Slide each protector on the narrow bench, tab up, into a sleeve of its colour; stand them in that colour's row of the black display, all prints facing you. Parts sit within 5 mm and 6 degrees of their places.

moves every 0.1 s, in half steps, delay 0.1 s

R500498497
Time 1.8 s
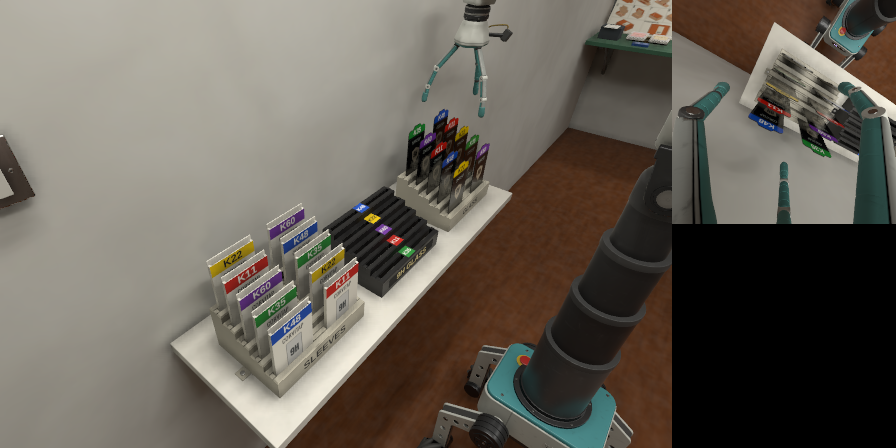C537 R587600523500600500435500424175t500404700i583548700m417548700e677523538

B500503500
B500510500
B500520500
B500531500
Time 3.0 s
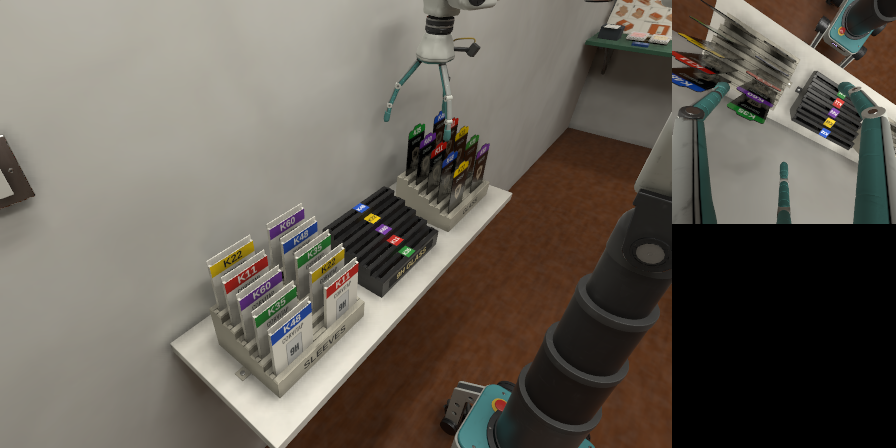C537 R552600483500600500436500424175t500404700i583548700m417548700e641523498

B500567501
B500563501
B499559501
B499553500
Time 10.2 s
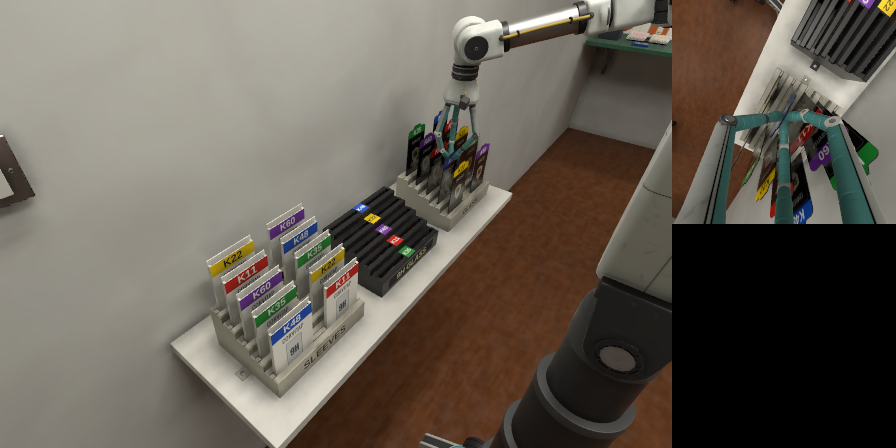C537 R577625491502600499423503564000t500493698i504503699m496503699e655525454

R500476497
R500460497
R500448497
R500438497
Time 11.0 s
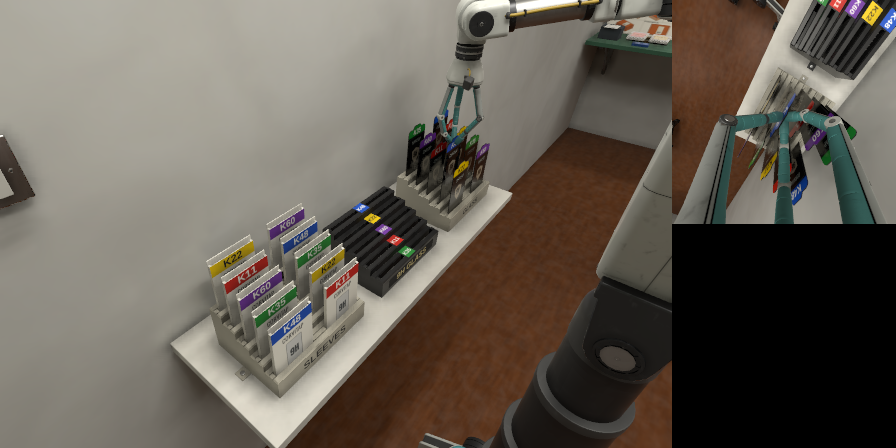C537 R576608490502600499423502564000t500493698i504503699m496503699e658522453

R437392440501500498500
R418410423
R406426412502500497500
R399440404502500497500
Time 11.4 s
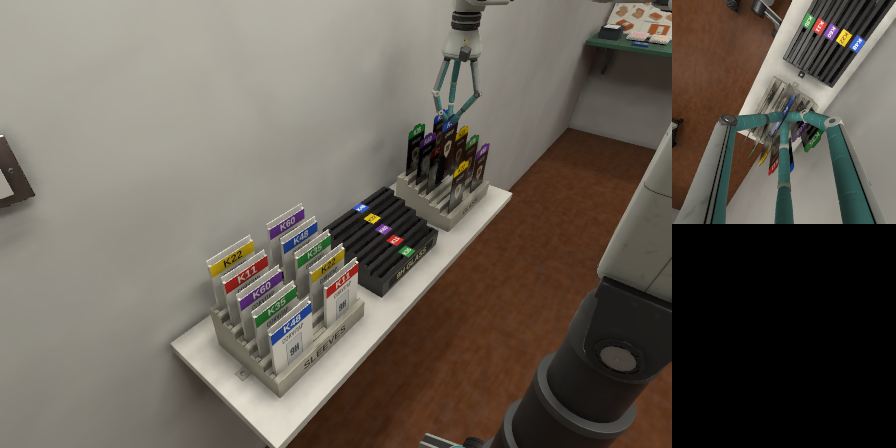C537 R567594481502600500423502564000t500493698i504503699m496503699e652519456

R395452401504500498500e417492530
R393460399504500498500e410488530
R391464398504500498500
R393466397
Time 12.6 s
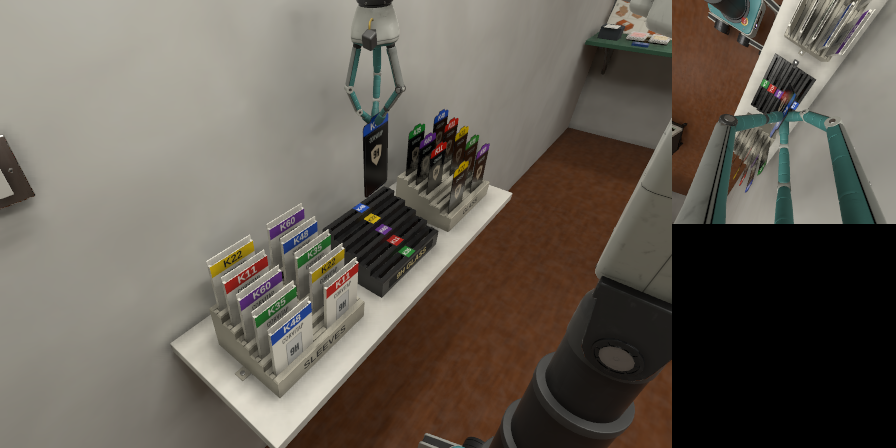C537 R513577432506600506423501564000t500493698i504503699m496503699e593513461

R391468398503500500500
R391472395503500500500e370460447
R391476395e376450439
R396482402e388454436
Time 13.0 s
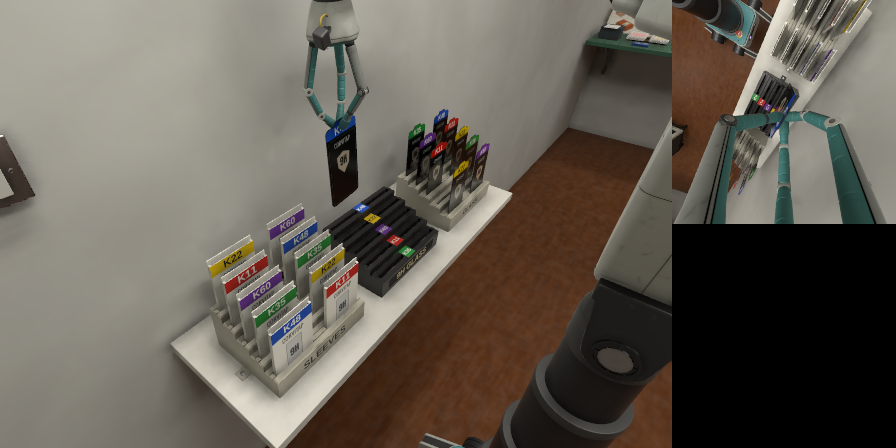C537 R496572417507599508423501564000t500493698i504503699m496503699e571507453

R405492411e401476438
R424506428e421496448
R447518450e448512466
R472522471
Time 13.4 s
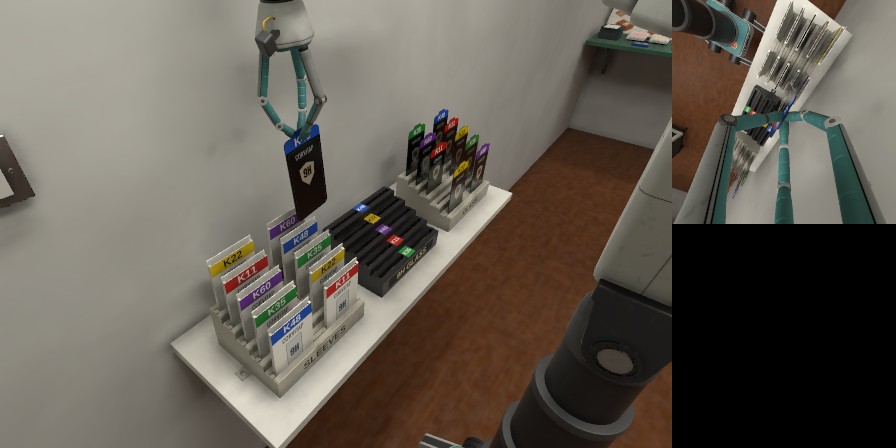C537 R483572405508599508423501564000t500493698i504503699m496503699e557504443

hold
hold
hold
hold
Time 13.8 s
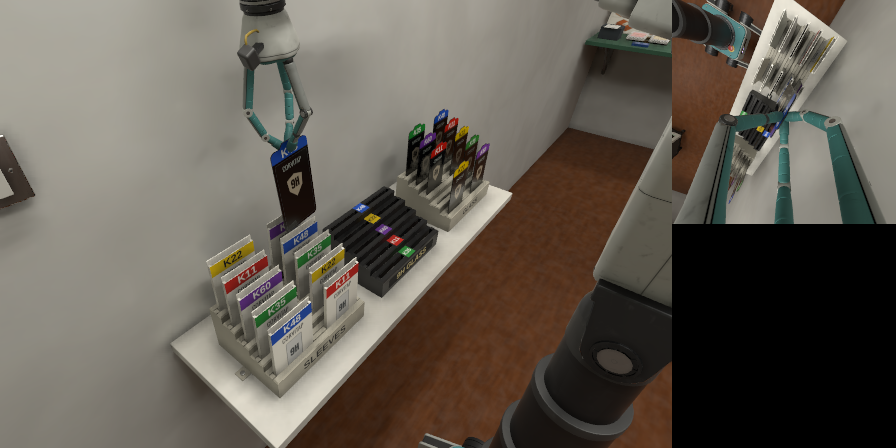C537 R481575403507599508423500564000t500493698i504503699m496503699e556506443

R500500497
R501502496502500501500
R502506494
R503510492
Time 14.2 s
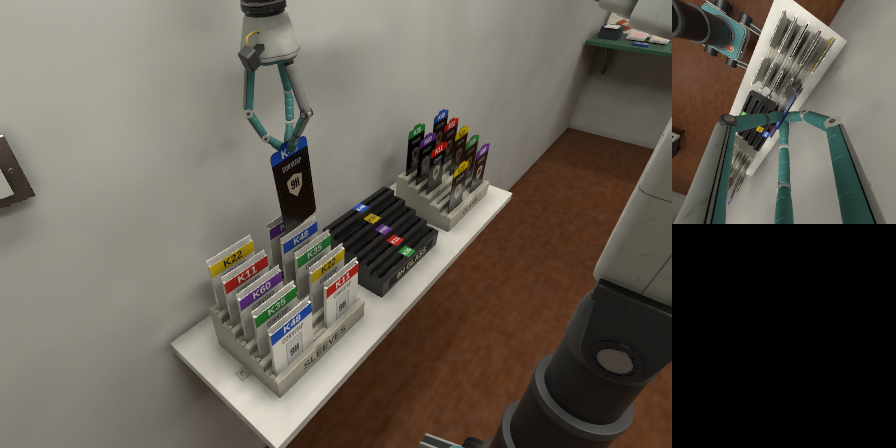C537 R481575403506599508423500564000t500493698i504503699m496503699e556506443

R502512494502500501500
R501512496
R498510499
R496508499
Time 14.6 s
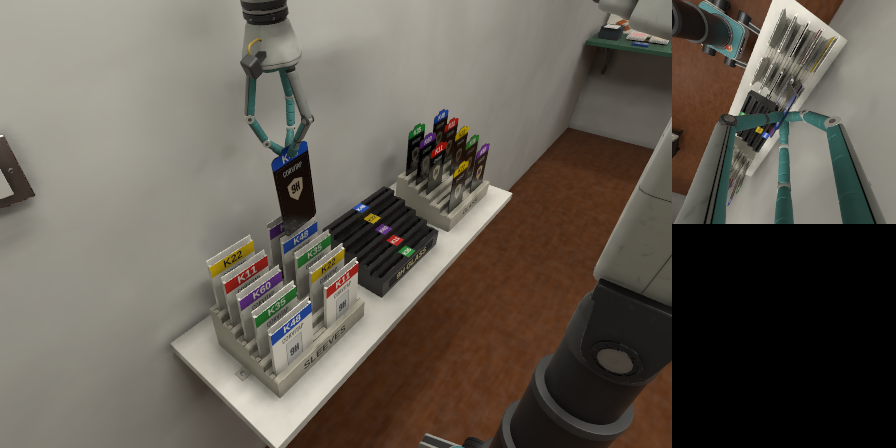C537 R481578403506599509423499564000t500493698i504503699m496503699e556507443

R493508502
R493508502
R494510501
R495510496
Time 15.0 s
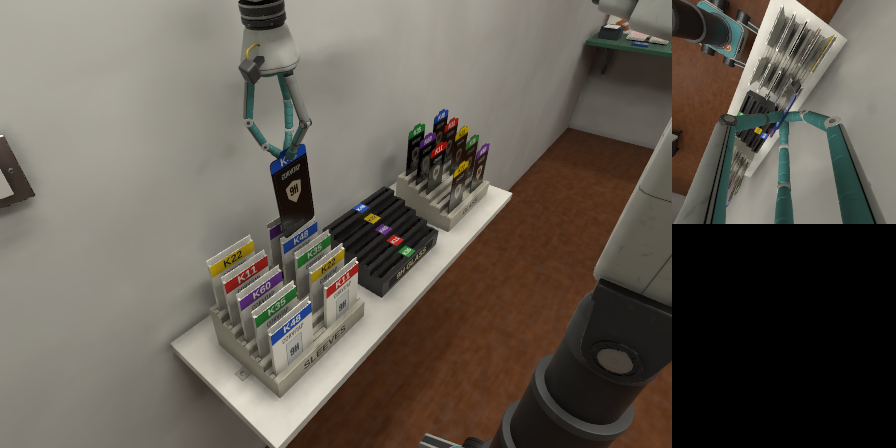C537 R480579403506599509423499564000t500493698i504503699m496503699e555508443

R496510492
R496510489
R496510489
R497510490
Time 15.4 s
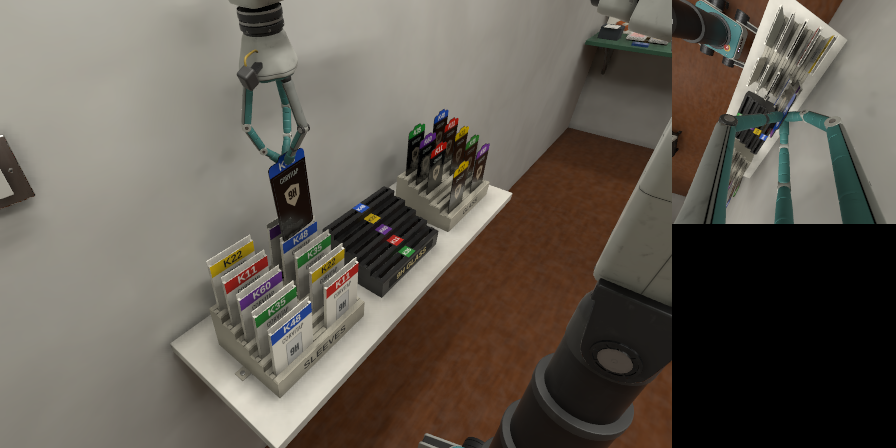C537 R479581403506599509423499564000t500493698i504503699m496503699e554509442

R499510494
hold
hold
R501500496
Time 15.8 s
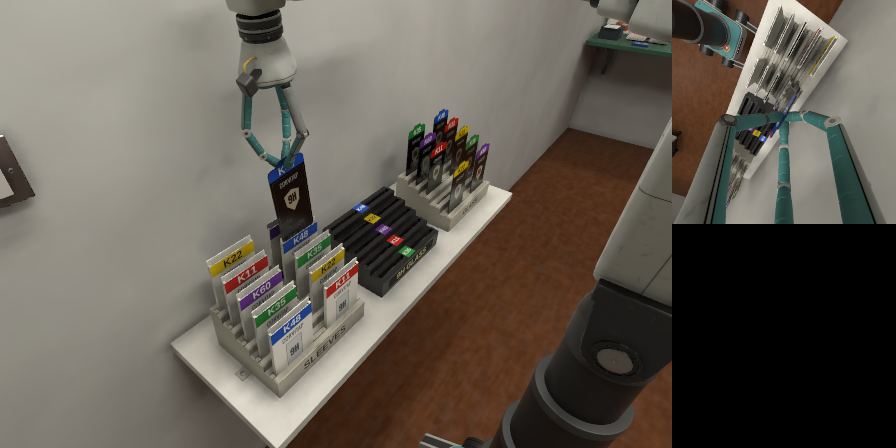C537 R479583402506599509424499564000t500493698i504503699m496503699e554510442

hold
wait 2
R508510506496500505500
R516526512491500508500
R524548521489502512500
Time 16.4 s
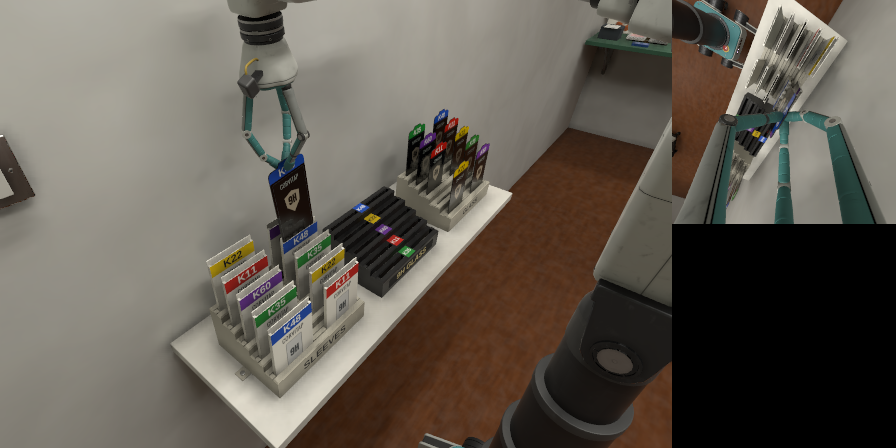C537 R480585403503600506424499564000t500493698i504503699m496503699e556512444

R525566524487502510500
R520590517491500508500
R510610507e526562515
R503620500e510562503
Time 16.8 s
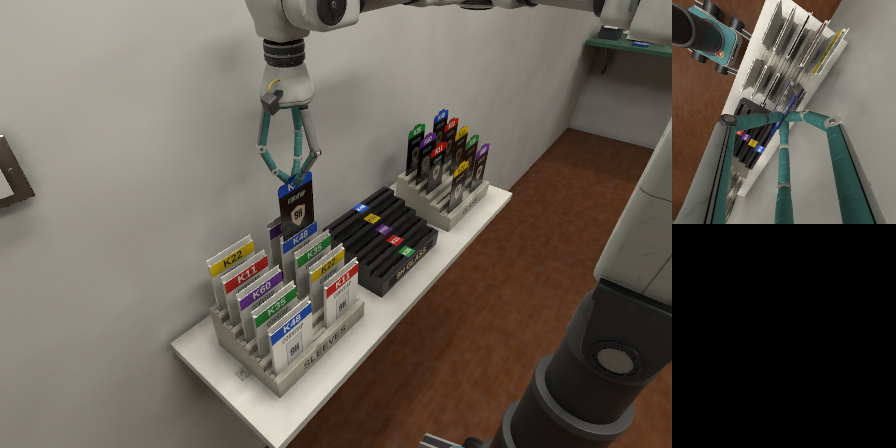C537 R483597406499600501424499565000t500493698i504503699m496503699e563520449

R501614496e501558496
R501594496e499550494
R501568496t500509497i488493495m512493495
R501542498t500503499i496497498m504498498
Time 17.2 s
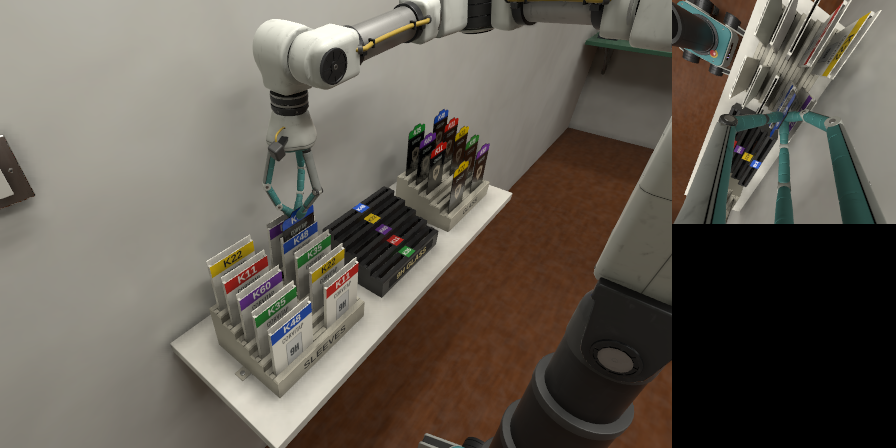C537 R483614406499600501424499565000t500493698i504503699m496503699e563529448

R500520497t500499500i501500500m499500500
Rt500499500i501501500m499500500
Rt500499500i501501500m499501500
Rt500498500i502501500m498501500
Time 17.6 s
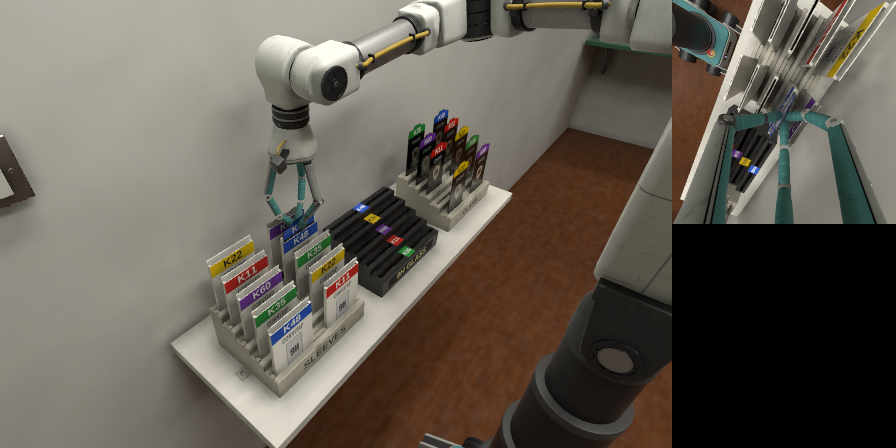C537 R483617406499600501424498565003t500491699i506504699m494504699e563530448

Rt500494500i506503500m494503500
Rt500492500i508504500m492504500
Rt500495500
hold
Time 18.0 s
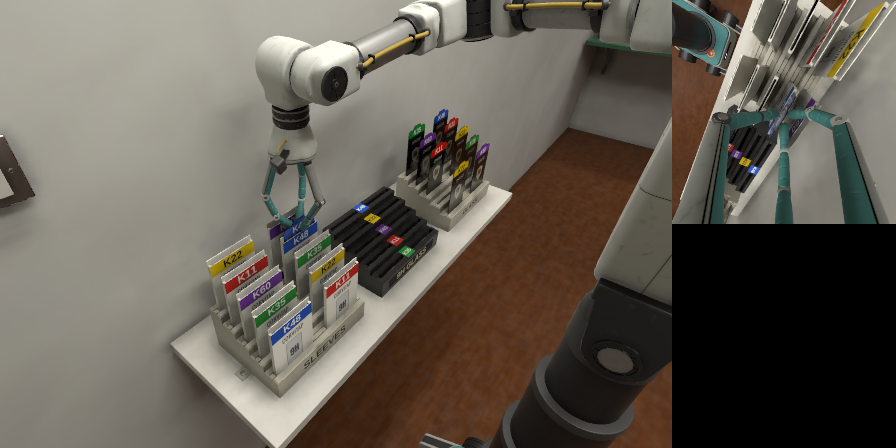C537 R483617406499600501424498565020t500483699i513508699m487508699e563530448

R501500498498500499500
R500502500i501500500
R500514500
R500526500
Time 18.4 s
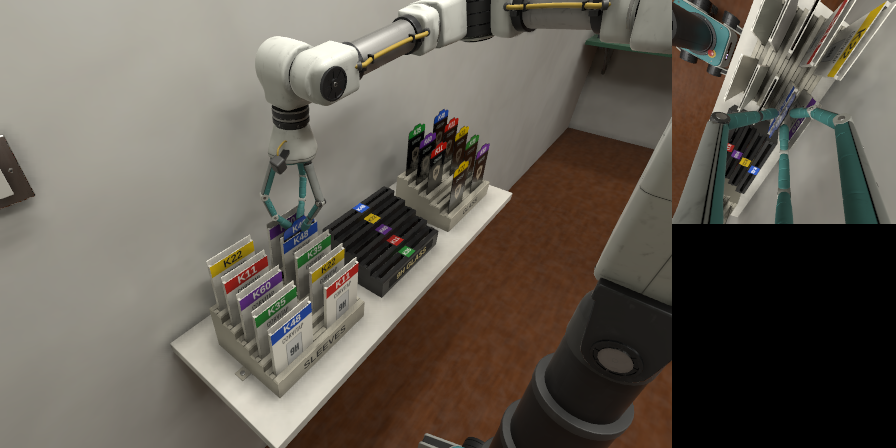C537 R483617406499600500424499565021t500483699i515508700m486509699e563531448

R500534497t500500501
R501532496t500501501i497499500m502499500
R501524496t500504500i496498500m503498500
R501514496t500506500i496497500m503498500
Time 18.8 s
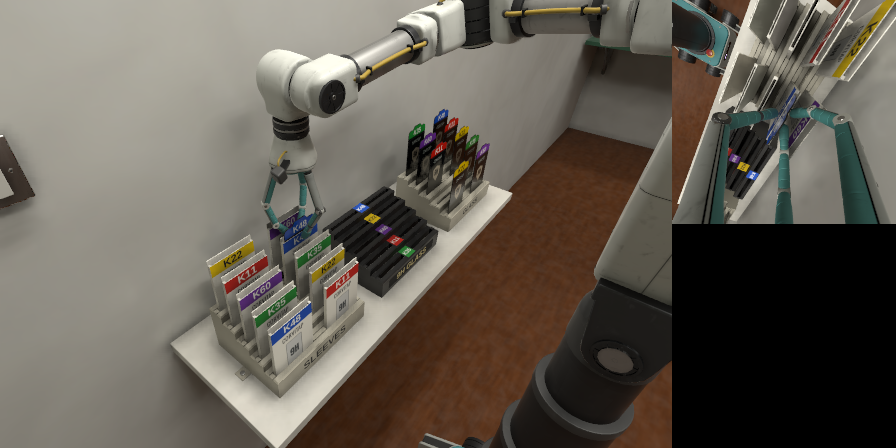C537 R483623406500600500424500565017t500484700i512507700m487508699e563534447

Rt500505500i496497500m503498500
Rt500505500i496497500m503498500
Rt500501500i500500499m503498501
Ri501500499m504497500
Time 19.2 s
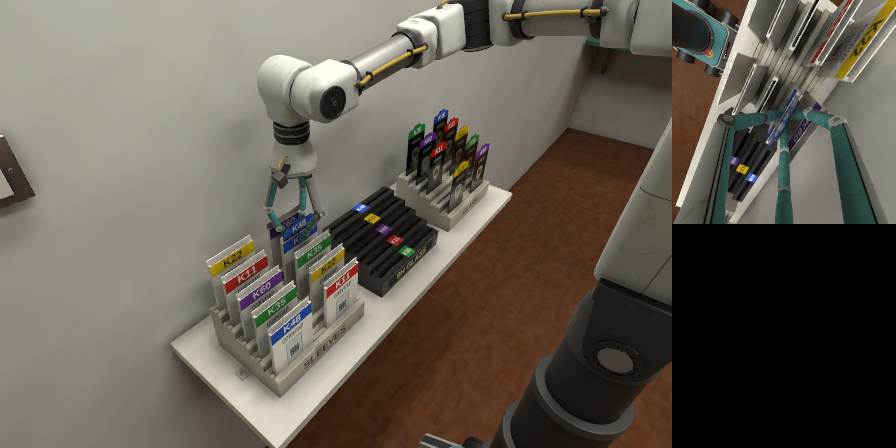C537 R483624406499600500424499565010t500489700i509506700m490506700e563534447

Ri501500500m505497500
Rt500500499m505496499
Rt500505498i497498499m504497498
Rt500511496i490494496m508493495
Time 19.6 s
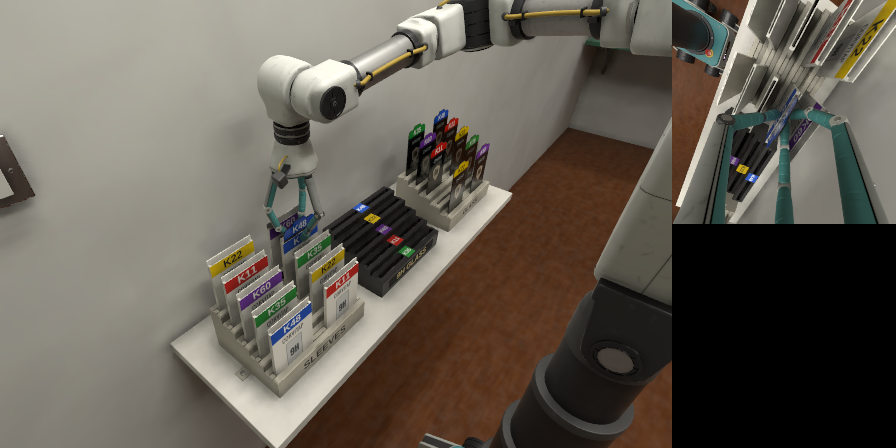C537 R483624406499600500424499565008t500488700i510506699m494505700e563534447

R501492498t500516495i485491493m515490492
R501480498t500515495i487491494m515489492
R500466497i489491495m514488493
R500454497
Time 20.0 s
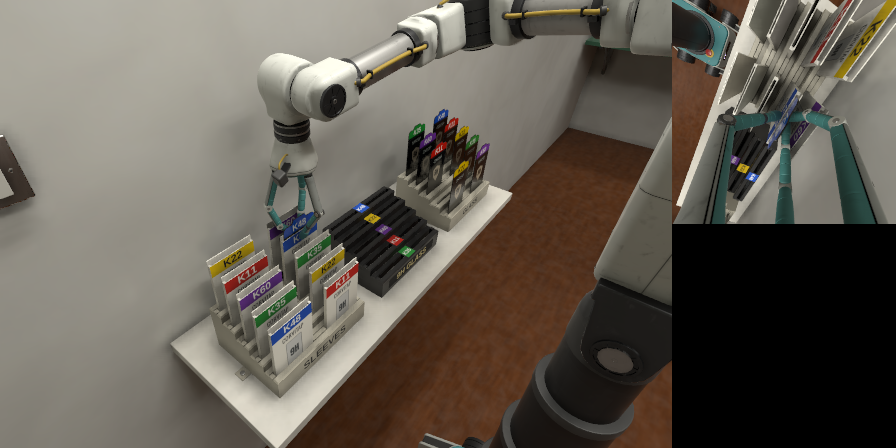C537 R483622406499600500424499565003t500490699i506505698m497505698e564533447

R500442497m513488493
R500432497e502462507
R503416500501500498500e500448507
R503394502
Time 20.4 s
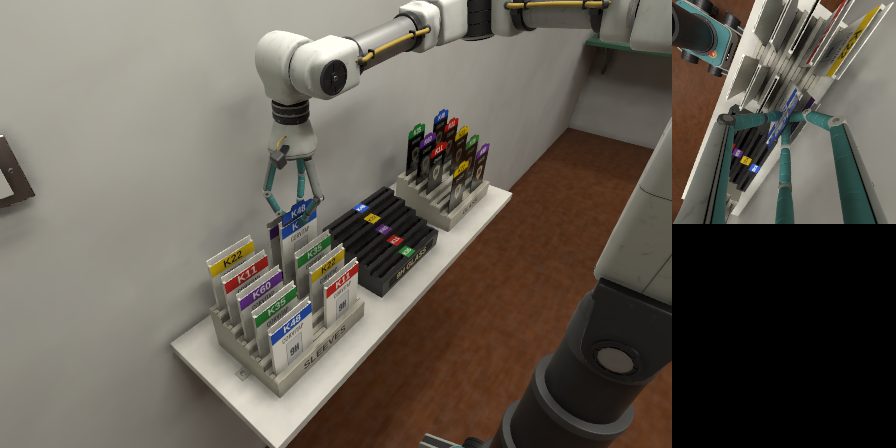C537 R483610406499600501424499565003t500490699i506505698m497505698e564528448

R519396522501500496500m512487493
R539418554
R559450587501500496500
R572476607501500496500
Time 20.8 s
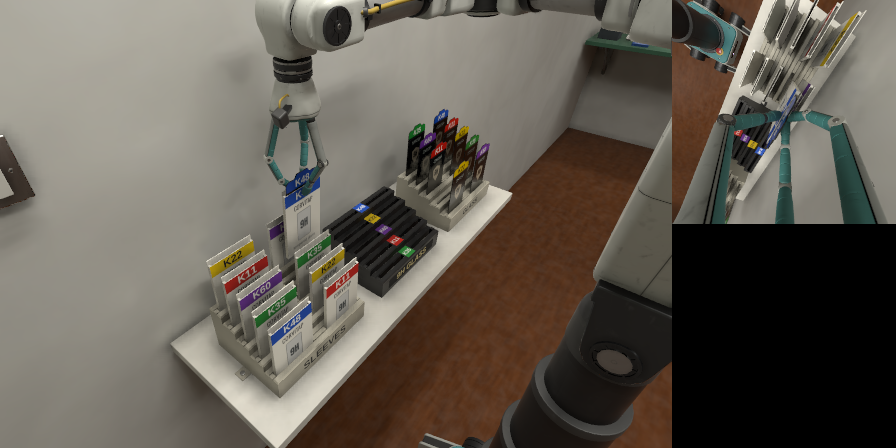C537 R489598416501600501424500565003t500490699i506505698m497505698e570520452

R576492615504500495500i490491495m511486494e594490541
R576500615504500495500e595490537
R577506613504500495500
R577508613504500495500
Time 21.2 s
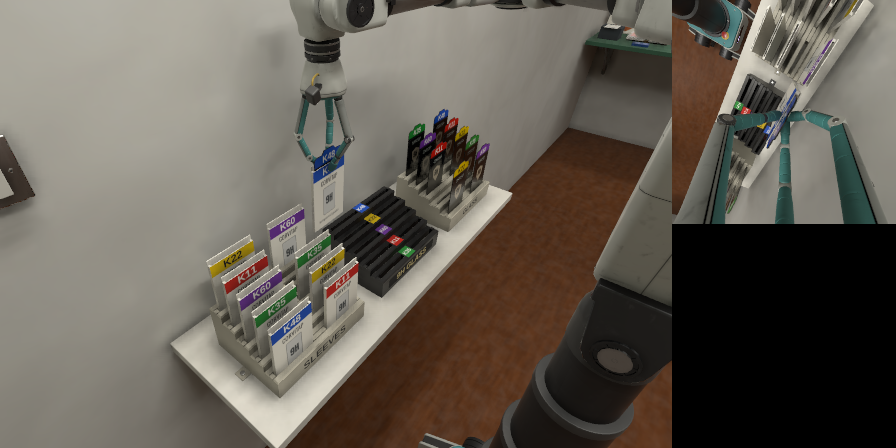C537 R501598435503600502424501565003t500490699i506504698m497504699e585519459

R577510613504500495500
R576512615504500495500
R576514615504500495500e582502514
R579514615e584500511
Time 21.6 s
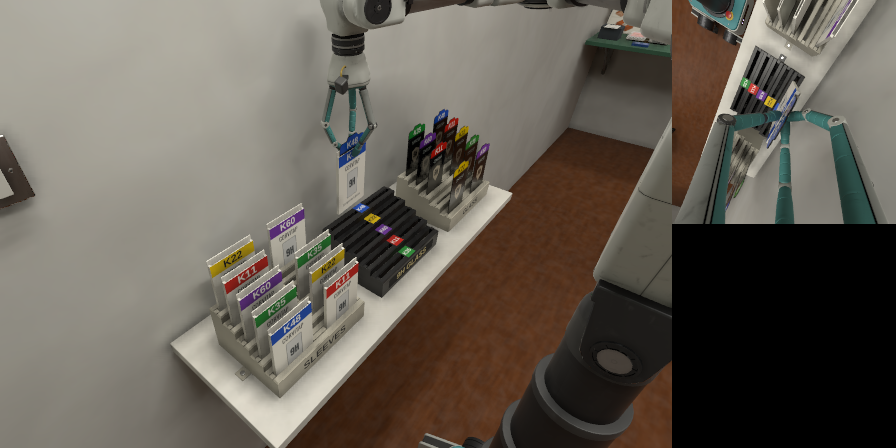C537 R512600452505600504424502565003t500490699i506504698m497504699e599520462

R575518607e577504508
R568522596t500515494i491491495m510486493e566508505
R553526575e553510503
R536526552
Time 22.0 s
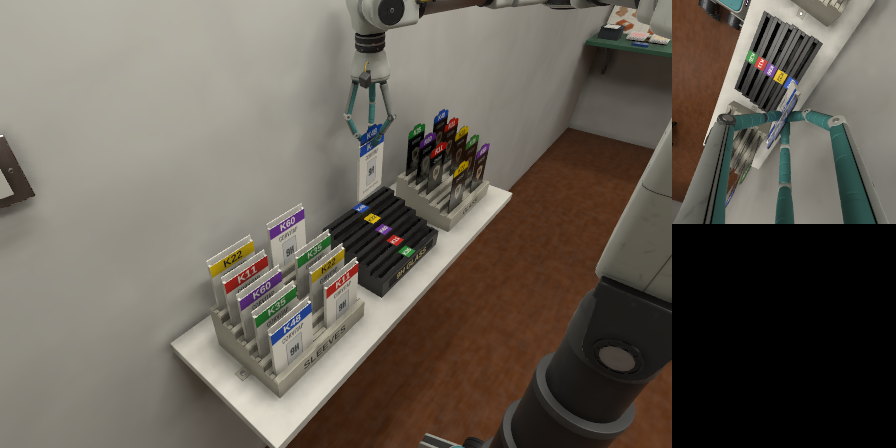C537 R523604468506600504424502565002t500490699i506504698m497504698e610520463

R521522528
Ri491492496m510486494
hold
R501498498
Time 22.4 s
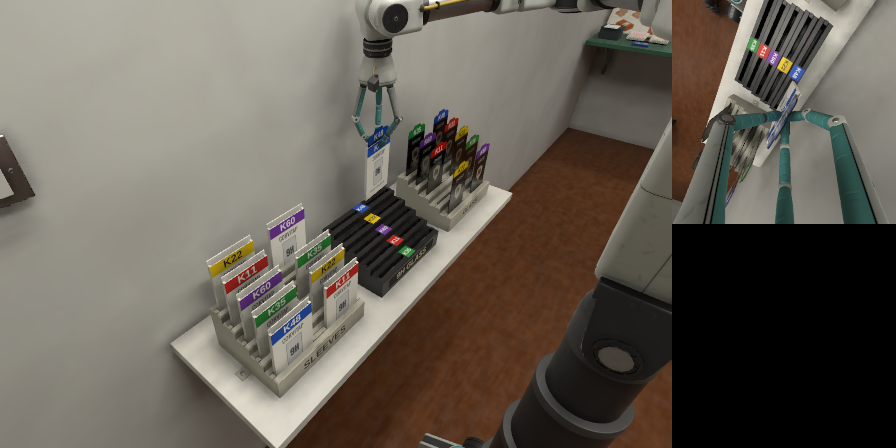C537 R526607472506600504424502565002t500490699i506504698m497504698e612521463

hold
hold
R502500497501502498500i492492496m509485494
R501504496
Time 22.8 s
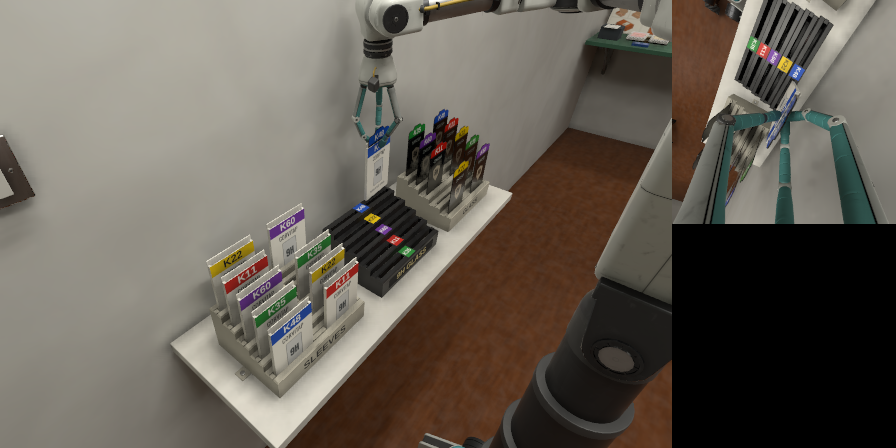C537 R526607472506600504424502565002t500490699i506504698m497504698e612521463

R501508496500504497500
R501510496
R501510496
R499512494
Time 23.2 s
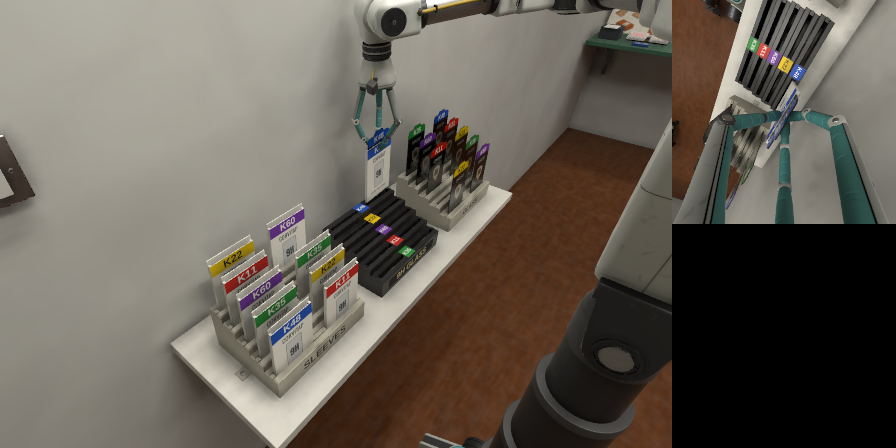C537 R526609472507600504425503566003t500489699i506504698m497504698e611522463

R498510493t500516494i493493497
R496510492
R496510492
R499510494
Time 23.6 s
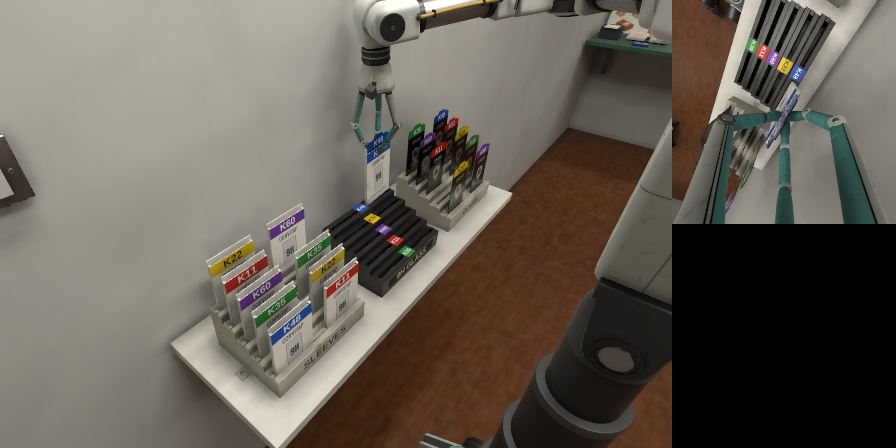C537 R525611471507600504425503566003t500490699i506504698m497504698e611523463

R501510496499502502500
R503510500
R504510501496500502500
R506510502496500502500
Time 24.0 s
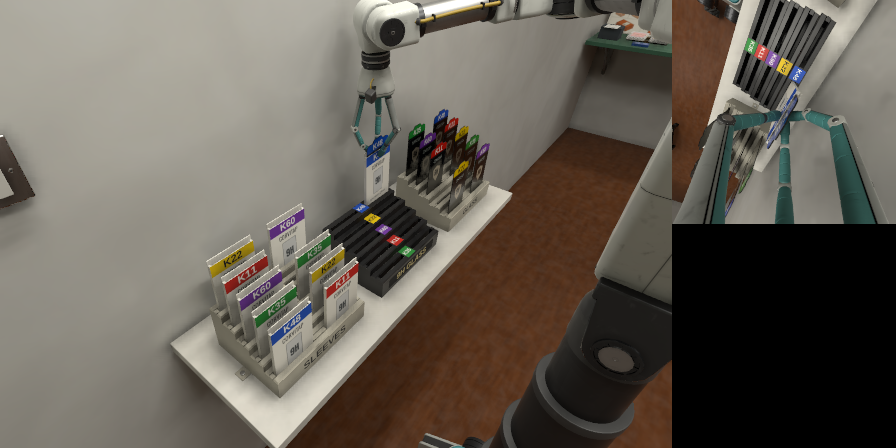C537 R526613472507600503425503566003t500490699i506504698m497504698e611524463

R506510502496500502500
R506510505498500503500
R506510505498500503500
R506510505498500503500i494492497
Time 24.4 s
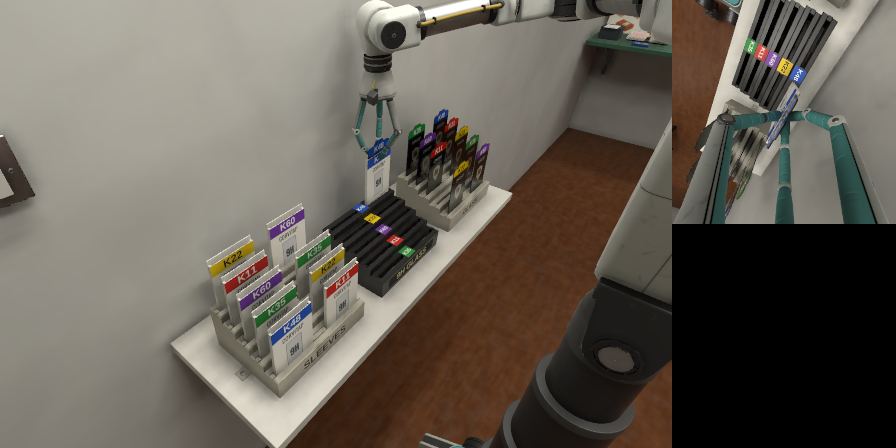C537 R527615472506600501425504566003t500490699i506504698m497504698e613525463

R506510502498500503500
R504510501498500503500
R504510501
R504510498
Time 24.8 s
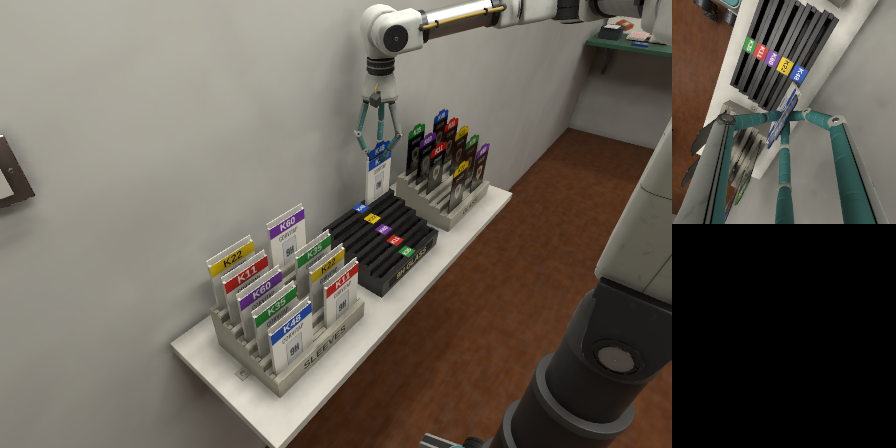C537 R527617473504600499425503566003t500489699i506504698m497504698e614526463

R504512498500500503500
R504512495
R502510497500500503500t500508497i497496499m504492497
R502506497t500501500i500500501m500500501
